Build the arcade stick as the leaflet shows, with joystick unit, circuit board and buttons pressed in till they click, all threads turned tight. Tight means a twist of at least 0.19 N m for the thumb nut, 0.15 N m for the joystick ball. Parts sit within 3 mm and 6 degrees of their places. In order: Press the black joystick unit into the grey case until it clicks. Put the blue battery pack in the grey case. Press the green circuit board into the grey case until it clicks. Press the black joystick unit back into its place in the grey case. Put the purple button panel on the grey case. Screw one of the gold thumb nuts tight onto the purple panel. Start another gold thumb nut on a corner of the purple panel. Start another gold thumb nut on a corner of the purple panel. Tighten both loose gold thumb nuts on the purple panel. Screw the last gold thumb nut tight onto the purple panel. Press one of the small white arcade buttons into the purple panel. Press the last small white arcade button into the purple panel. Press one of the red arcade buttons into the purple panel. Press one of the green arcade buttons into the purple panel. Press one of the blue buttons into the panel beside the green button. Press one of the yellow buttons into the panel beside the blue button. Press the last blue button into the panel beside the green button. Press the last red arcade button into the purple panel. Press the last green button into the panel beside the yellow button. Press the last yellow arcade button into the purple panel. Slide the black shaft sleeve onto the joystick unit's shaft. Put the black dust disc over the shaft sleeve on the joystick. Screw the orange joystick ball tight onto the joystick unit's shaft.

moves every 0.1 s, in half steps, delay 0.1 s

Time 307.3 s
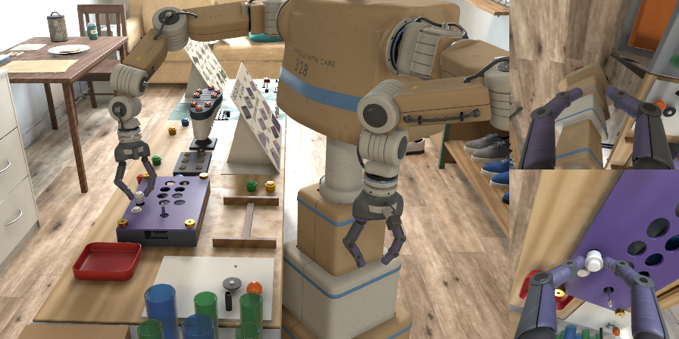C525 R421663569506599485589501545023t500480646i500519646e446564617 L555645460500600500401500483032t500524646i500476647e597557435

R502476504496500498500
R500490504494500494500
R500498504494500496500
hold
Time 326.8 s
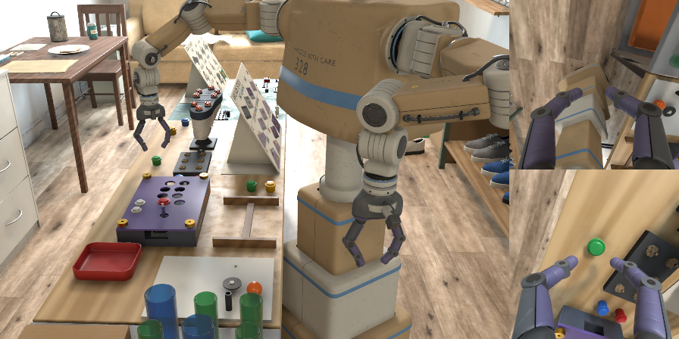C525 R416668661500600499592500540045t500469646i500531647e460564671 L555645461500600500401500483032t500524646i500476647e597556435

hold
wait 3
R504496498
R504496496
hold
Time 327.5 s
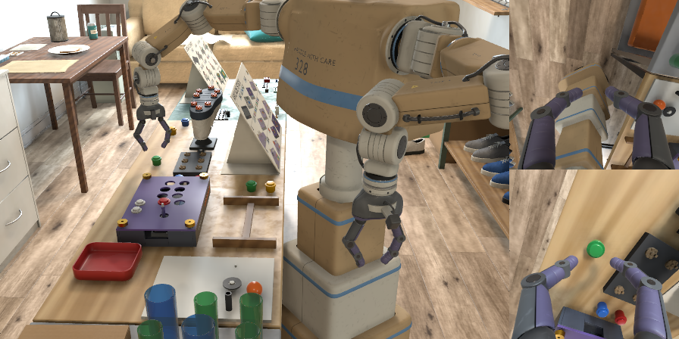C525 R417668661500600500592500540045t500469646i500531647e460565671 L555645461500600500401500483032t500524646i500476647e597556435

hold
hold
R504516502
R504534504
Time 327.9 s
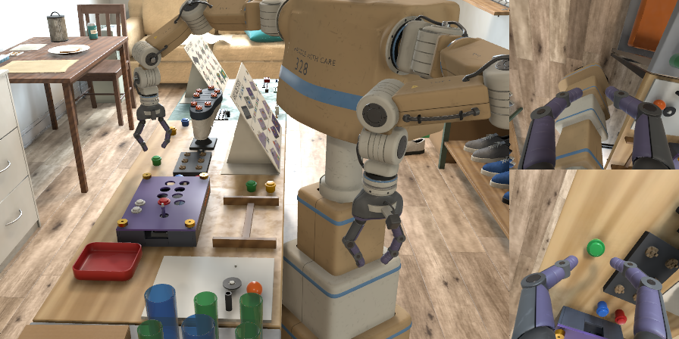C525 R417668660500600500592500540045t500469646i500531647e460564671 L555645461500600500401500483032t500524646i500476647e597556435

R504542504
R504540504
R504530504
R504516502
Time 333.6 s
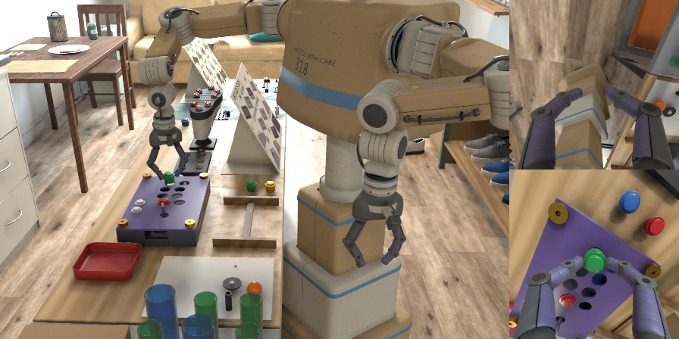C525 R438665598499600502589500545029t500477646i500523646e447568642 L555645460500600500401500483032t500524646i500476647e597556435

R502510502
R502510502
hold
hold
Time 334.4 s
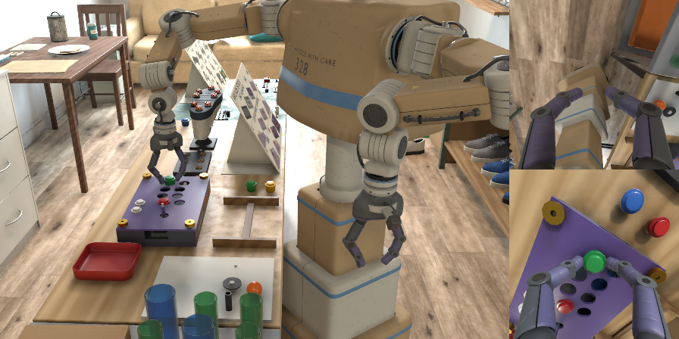C525 R438668599499600502589501545029t500477646i500523646e447569642 L555645460500600500401500483032t500524646i500476647e597556435

Rt500497500i500503500
hold
hold
Rt500499500i500501500
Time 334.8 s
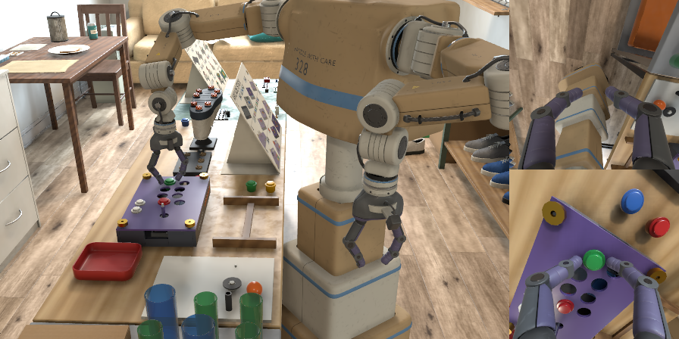C525 R438668599499600502589501545035t500474646i500526647e447569642 L555645460500600500401500483032t500524646i500476647e597556435

Rt500499500i500501500
R502488500t500499500
R502472500
R492468498496500508500
R475480489487500517500
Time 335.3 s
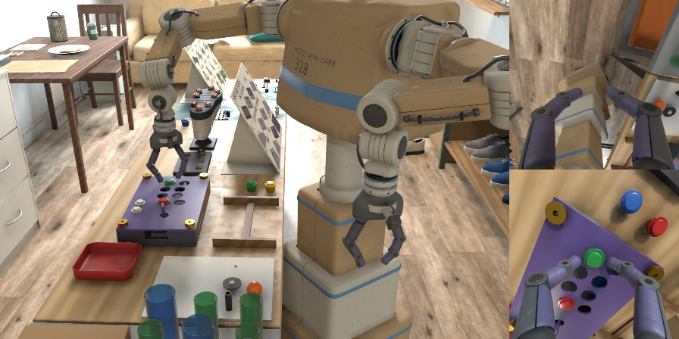C525 R438665598498600502589501545037t500473646i500527647e447568643 L555645460500600500401500483032t500524646i500476647e597556435

R471496488485500519500
R484510495491500512500
R496518500e498504494
R502524500e498510492
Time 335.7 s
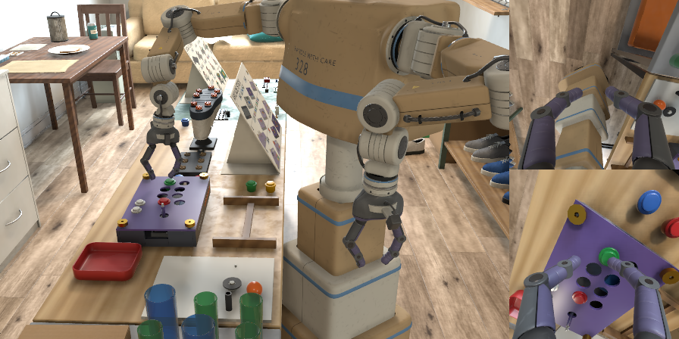C525 R433664596488599494589513544038t500473646i500527647e448568647 L555645461500600500401500483032t500524646i500476647e597556435

R502522502e499510490
Re500512494
R496504500i500504504
R496482500i500505505
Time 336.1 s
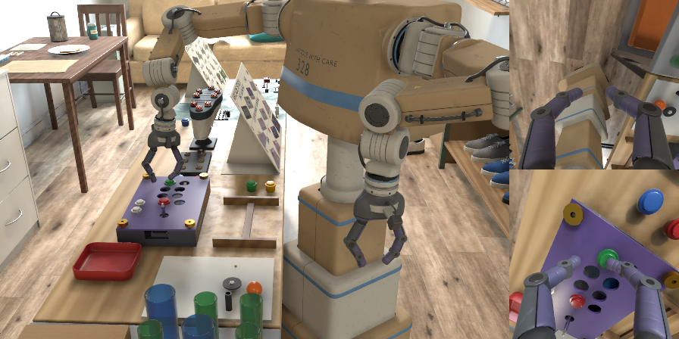C525 R433666597488599494589513545034t500473646i500524643e448568645 L556645460500600500401500483032t500524646i500476647e596557435

R500466500502500496500i500505505
R510454505509500482500i500502502
R514458507511500477500i500499499
R510476505i500498498
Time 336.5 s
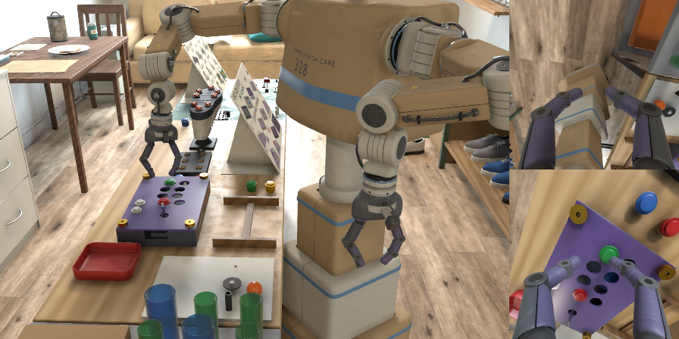C525 R433661597494600497589507545040t500473646i500529648e447565645 L555645460500600500401500483032t500524646i500476647e597557435

hold
hold
hold
R502482502t500496500i500504500
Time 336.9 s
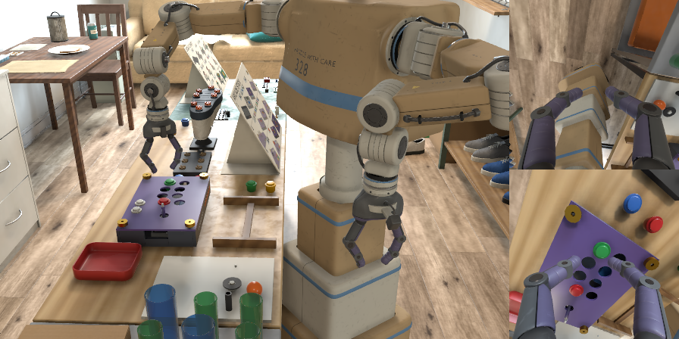C525 R434658597500600500589500545038t500473646i500527646e447564643 L555645460500600500401500483032t500524646i500476647e597557435

R500464502
R498448506e500468504 Le496500502
R495444514502498500500e502452504
R482442531500496500500e507444514
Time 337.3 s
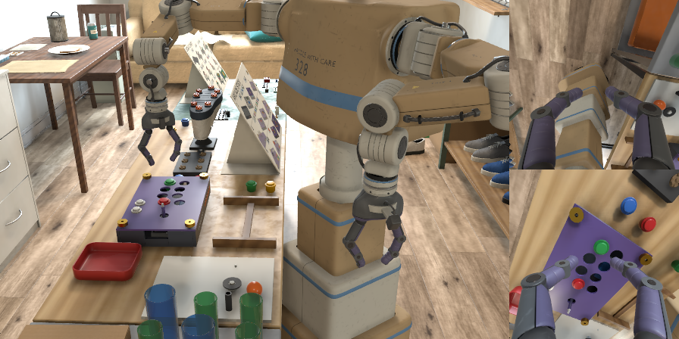C525 R434650598500600500589500545045t500469646i500531646e447560644 L555645460500600500401500483032t500524646i500476647e597557435

R471446550500494498500e512456531
R464448562500494498500e516468541
R464450566500494500500e516480537
R464452560502496500500e514472529
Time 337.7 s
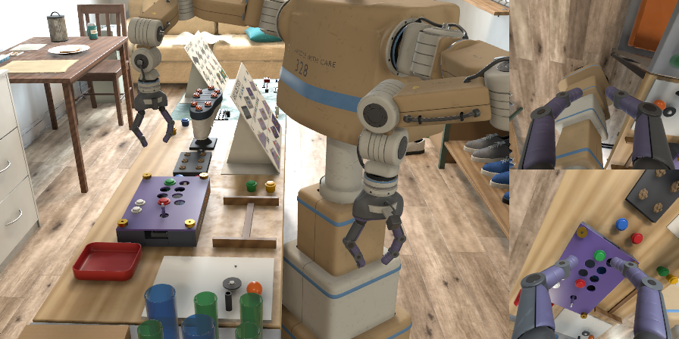C525 R427640608500600500587500549046t500469646i500531646e450551651 L555645460500600500401500483032t500524646i500476647e597557435

R469458550502496500500e511474517
R474464543502496500500e509480513
R482472535500496500500e507488510
R491484522
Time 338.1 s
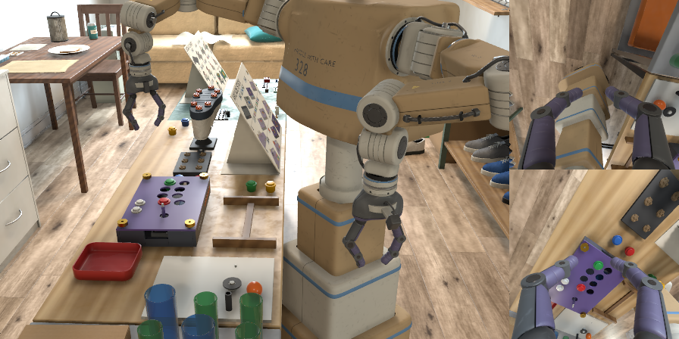C525 R421631619500600500586500552046t500469646i500531646e453545658 L555645460500600500401500483032t500524646i500476647e597557435

R498492508
hold
hold
hold
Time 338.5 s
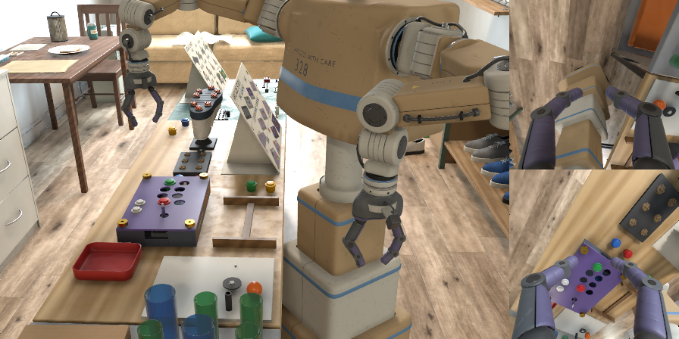C525 R420630620500600500586500552046t500469646i500531646e453545658 L555645461500600500401500483032t500524646i500476647e597557435

hold
B499499500
B496494498
B493487496
B488479494
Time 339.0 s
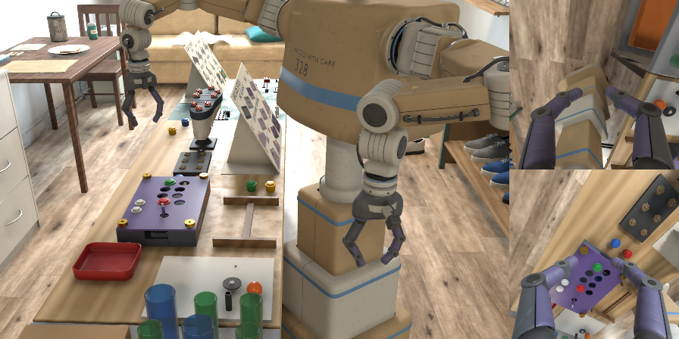C525 R420630621500600500586500552046t500469646i500531646e454545659 L555646461500600500401500484032t500524646i500476647e597557436

B484473492
B481466489
B478462488
B474456487
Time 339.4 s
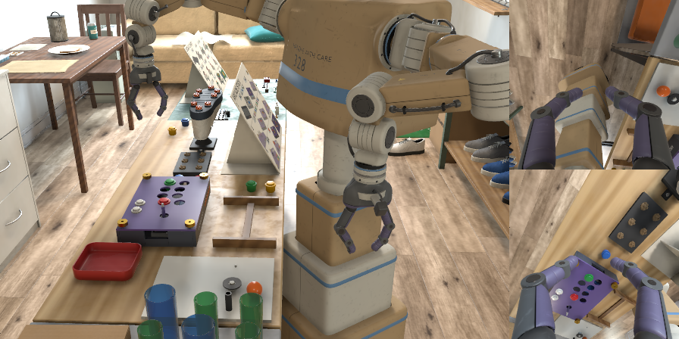C525 R421630640500600500587500549046t500469646i500531646e456545681 L551645476500600500401500487032t500524646i500476647e592557453

R502498504 B472453485
B471450484
B470449484
B469447484
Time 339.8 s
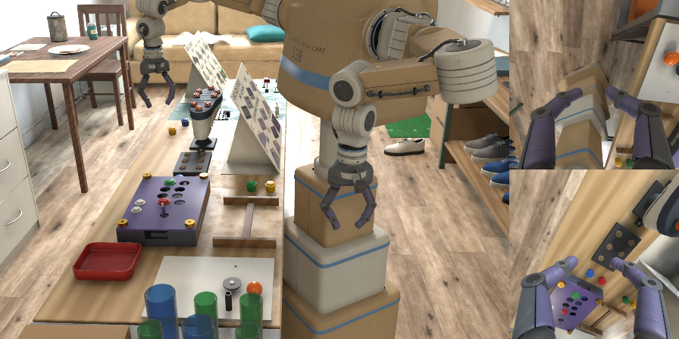C525 R424630669500600500589500545046t500469646i500531646e461545708 L547645500500600500400500491032t500524646i500476647e586557475

B469446483
B470449484
B471452485
B474455486
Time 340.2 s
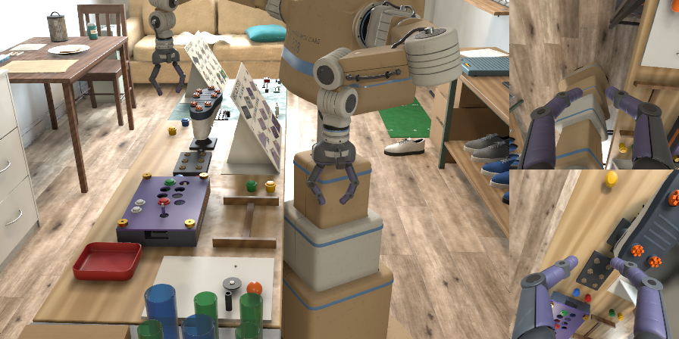C525 R428631698500600500591500542046t500469646i500531646e466545731 L544645524500600500400500495032t500524646i500476647e582557494

B475457487
B478463488
B482470490
B487476493
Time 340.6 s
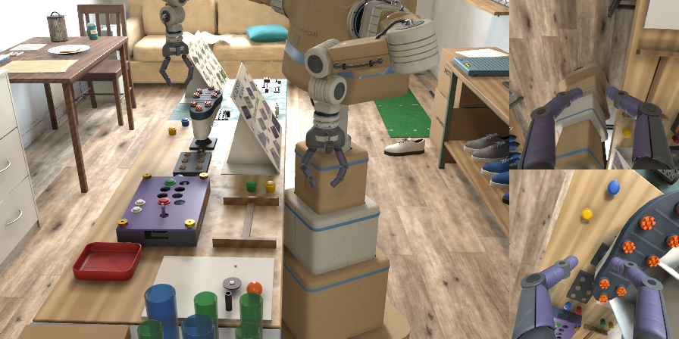C525 R433631723500600500592500538046t500469646i500531646e472545755 L542645545500600500400500499032t500524646i500476647e579557513

B491483495
B494490497
hold
hold
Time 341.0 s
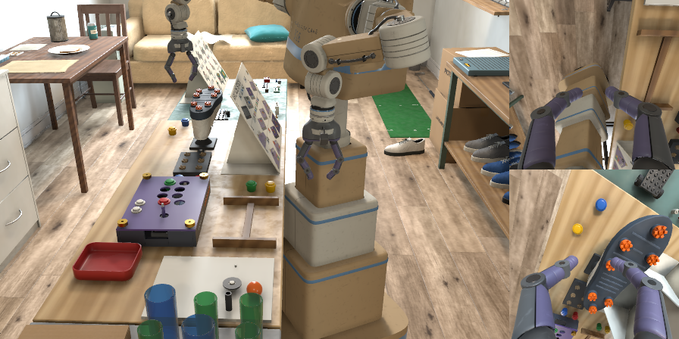C525 R435631734500600500593500537046t500469646i500531646e474545765 L541645554500600500400500500032t500524646i500476647e578557522

hold
hold
hold
R499494520
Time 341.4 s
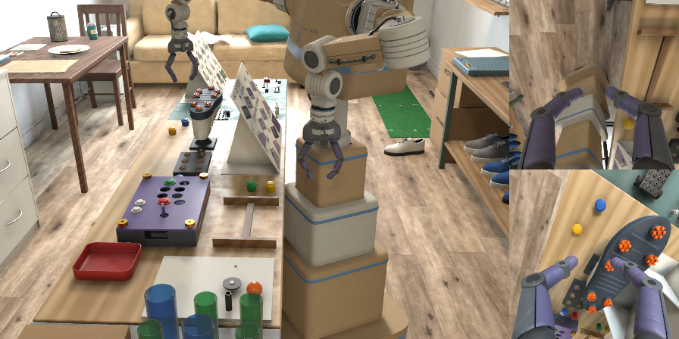C525 R435630734500600500593500537046t500469646i500531646e475545766 L541645554500600500400500500032t500524646i500476647e578557522

R494492542
R489490559500498500500
R486492571
R486514571
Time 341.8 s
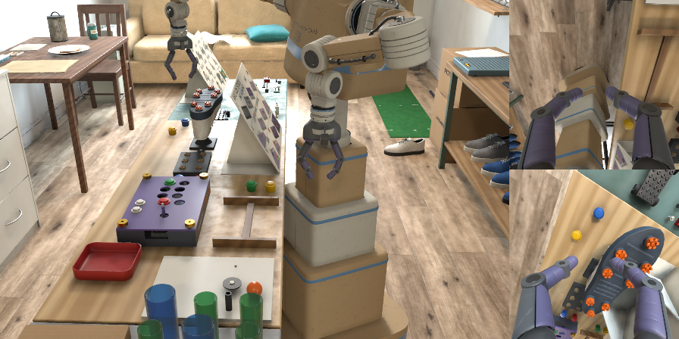C525 R433629741500600500593500537046t500469646i500531646e476545768 L541645554500600500400500500032t500524646i500476647e578557522

R488544561
R494576538502498500500
R499594514
R502600502500498502500
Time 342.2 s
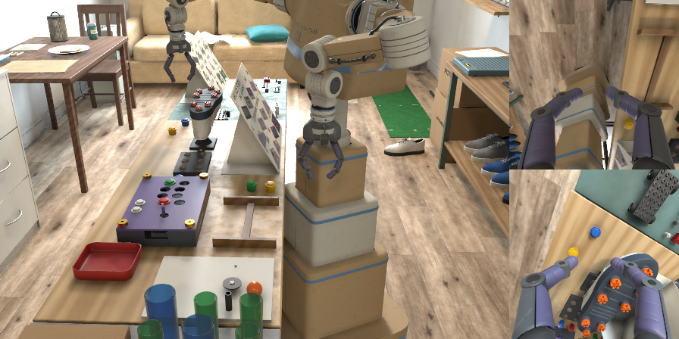C525 R430641753501600500592499538046t500469646i500531646e476552770 L541645554500600500400500500032t500524646i500476647e578557522

R504596498e486556491
R504580500500498502500e491552487
R502570500
R502552498
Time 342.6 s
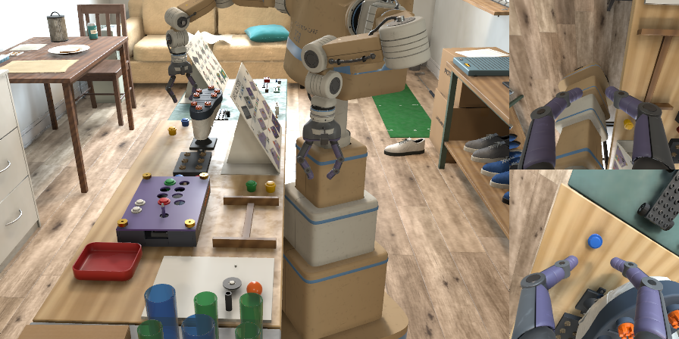C525 R431658754501600500592499539046t500469646i500531646e474560768 L541645554500600500400500500032t500524646i500476647e578557522

R504540498
R502520498
hold
hold
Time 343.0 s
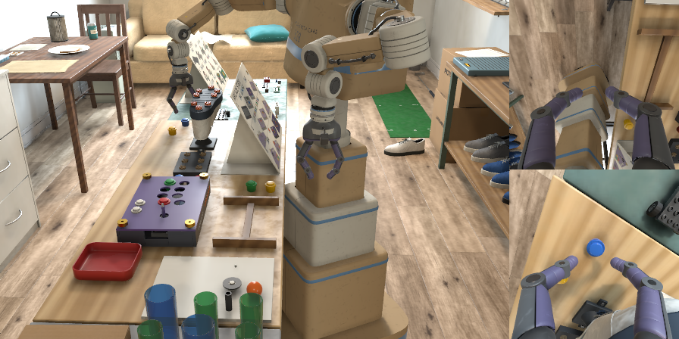C525 R430668753501600500592499540046t500469646i500531646e473565766 L541645554500600500400500500032t500524646i500476647e578557522

hold
hold
R504516502
R504534504
R504542504500500502500
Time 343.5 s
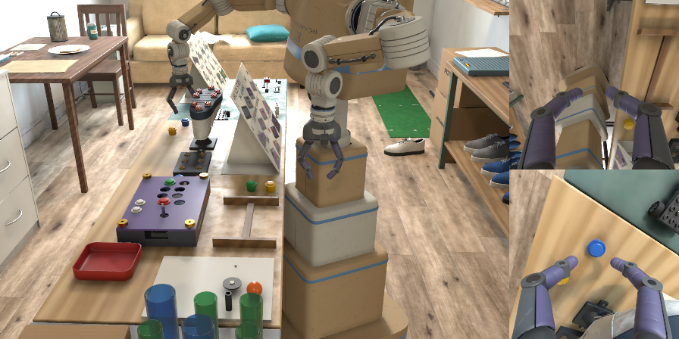C525 R430669754501600500592499540046t500469646i500531646e473566765 L541645554500600500400500500032t500524646i500476647e578557522

R504540504
R506530504
R504516502
R502504500
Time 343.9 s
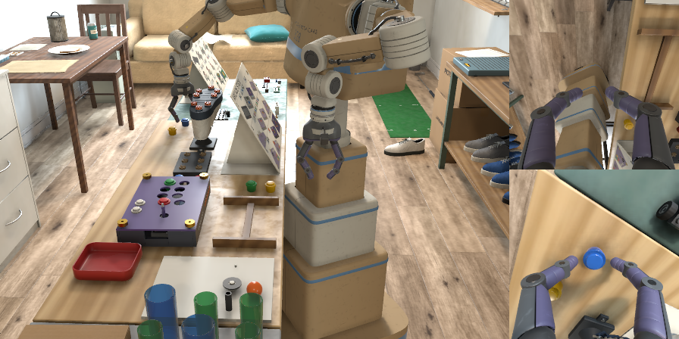C525 R431678755500600500592500539046t500469646i500531646e472571763 L541645554500600500400500500032t500524646i500476647e578557522

hold
hold
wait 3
R504496500
hold
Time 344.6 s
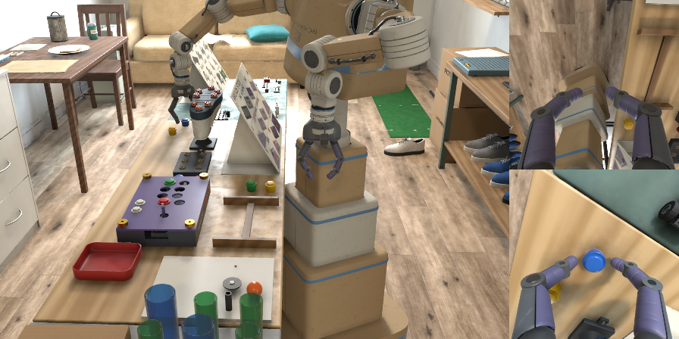C525 R431679755500600500592500540046t500469646i500531646e472572763 L541645554500600500400500500032t500524646i500476647e578557522

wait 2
Rt500505500i500495500
hold
Rt500505500
Rt500505500i500495500
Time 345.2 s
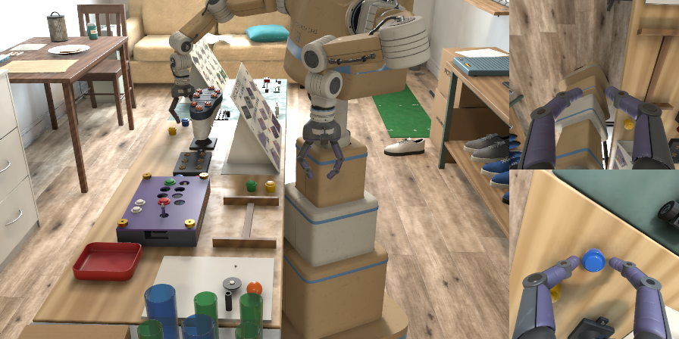C525 R431679755500600500592500539039t500472646i500528646e472572763 L541645554500600500400500500032t500524646i500476647e578557522

Rt500505500i500495500
Rt500505500
Rt500501500i500498500
Rt500504498i500493498
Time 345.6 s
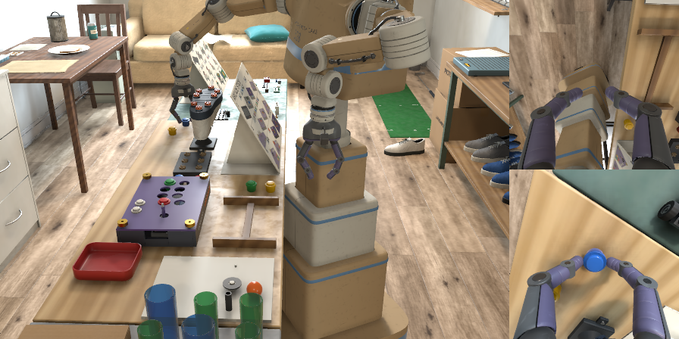C525 R431679755500600500592500540031t500477646i500525647e472572763 L541645554500600500400500500032t500524646i500476647e578557522

Rt500507497i500488496
Rt500508497i500487496
R502496500t500509497i500487496
R502494500t500508498
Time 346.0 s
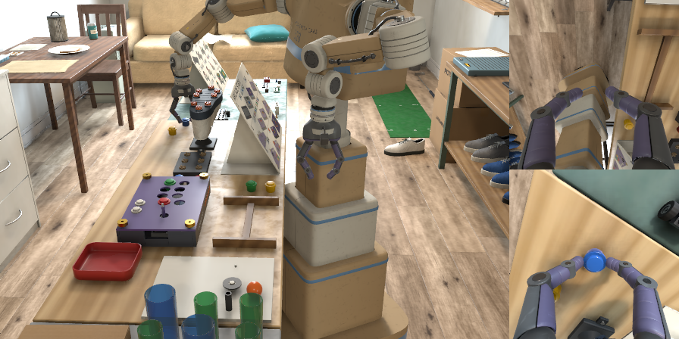C525 R431679755500600500592500540029t500478645i500523646e472572763 L541645554500600500400500500032t500524646i500476647e578557522

R502488500
R502482500
R498472496
R491460487500502500500
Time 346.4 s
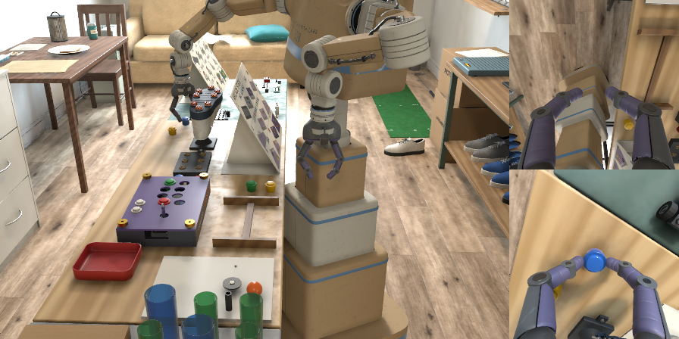C525 R431677755500600500592500540029t500478646i500523646e472571764 L541645554500600500400500500032t500524646i500476647e578557522

R478456469500504500500
R461458448500504500500
R450462431500506500500
R448466423500506500500
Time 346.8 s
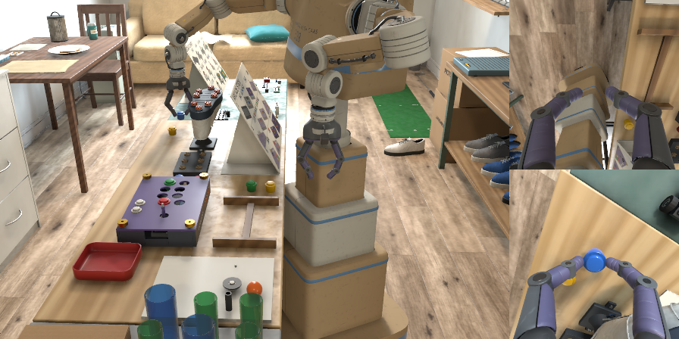C525 R426669748500600500593501538029t500478646i500523646e470567760 L541645554500600500400500500032t500524646i500476647e578557522

R449466413500506500500
R455468411500508500500
R461470408500508500500
R467470404502506500500
